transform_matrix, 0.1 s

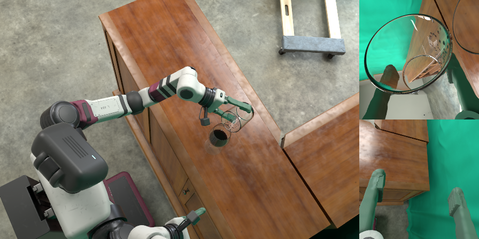R 303 -300 1347, 73 -28 -63, -22 -96 18, 100. L 622 -29 1214, 64 -68 -36, -41 9 -91, 74. Camera 178 -248 2329, 21 25 -94, 87 -50 6
right matrix: 0.650 -0.218 0.728 0.303 -0.008 -0.960 -0.280 -0.300 0.760 0.176 -0.626 1.347; gripper: 0.100
left matrix: -0.652 -0.413 0.636 0.622 -0.724 0.091 -0.683 -0.029 0.225 -0.906 -0.359 1.214; gripper: 0.074

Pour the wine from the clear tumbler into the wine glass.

right matrix: 0.650 -0.218 0.728 0.302 -0.008 -0.960 -0.280 -0.300 0.760 0.176 -0.626 1.347
left matrix: -0.610 -0.544 0.576 0.626 -0.717 0.068 -0.694 -0.028 0.339 -0.836 -0.431 1.210; gripper: 0.065
